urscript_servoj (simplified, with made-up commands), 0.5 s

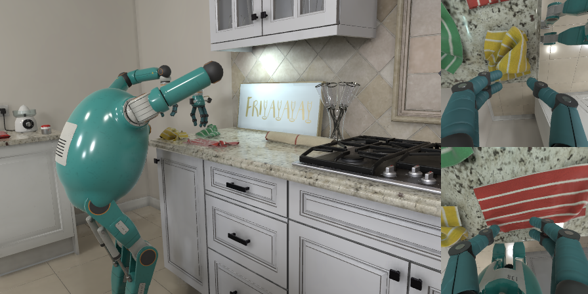R joints 132 55 -88 105 -66 85 -15, 444 -65 1017, 0 -1 -100, 1 -100 1, 49, tips 0 -34 146, 12 33 147, -12 32 146. L joints 126 78 -75 119 -63 94 -114, 397 183 1058, 0 -1 -100, -100 8 0, 41, tips 0 30 145, 12 -28 147, -12 -29 146. Torso joints 420. Base. Camera -571 -1621 1242, 58 79 -19, 80 -60 -3
right: servoj([2.3033, 0.9551, -1.5440, 1.8305, -1.1493, 1.4762, -0.2617])
right: rq_move(155)
right: set_thumb([0.000, -0.034, 0.146])
right: set_index([0.012, 0.033, 0.147])
right: set_middle([-0.012, 0.032, 0.146])
left: servoj([2.1960, 1.3636, -1.3167, 2.0844, -1.0993, 1.6433, -1.9910])
left: rq_move(172)
left: set_thumb([0.000, 0.030, 0.145])
left: set_index([0.012, -0.028, 0.147])
left: set_middle([-0.012, -0.029, 0.146])
set_torso([0.420])
set_base([0.000, 0.000, 0.0000])

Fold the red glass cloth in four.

right: servoj([2.2932, 0.8077, -1.5711, 1.7622, -1.1795, 1.4257, -0.2950])
right: rq_move(154)
right: set_middle([-0.012, 0.033, 0.146])
left: servoj([2.1987, 1.3643, -1.3150, 2.0845, -1.0976, 1.6449, -1.9904])
left: set_thumb([0.000, 0.029, 0.145])
